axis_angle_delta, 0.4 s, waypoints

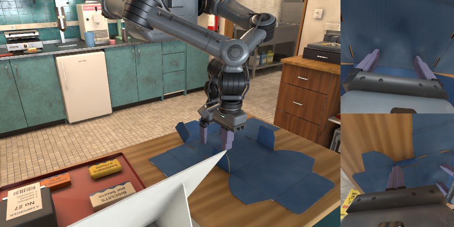R 592 -130 113, 0 1 -100, -100 0 0, 0. L 396 -10 15, 0 0 -100, 1 -100 0, 94. Base. Camera 1086 -636 537, -78 47 -41, 53 85 -2

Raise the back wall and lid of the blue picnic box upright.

right position: 1.2 0.0 -5.3; rotation: -0.34 -0.92 -0.17 0.3
left position: -0.3 0.2 -0.8; rotation: -0.38 0.25 -0.89 0.9; gripper: 9.4
base: 0.0 0.0 0.0
